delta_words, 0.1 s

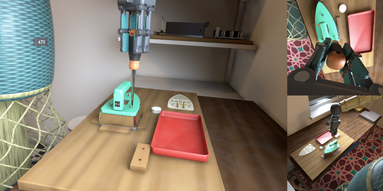R -20 37 525, 0 100 1, 79 0 -61, 31. Camera 280, 2 31 95, 100 -5 0

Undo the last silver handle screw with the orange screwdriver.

R left 1 cw 27 tipleft 1 close 10
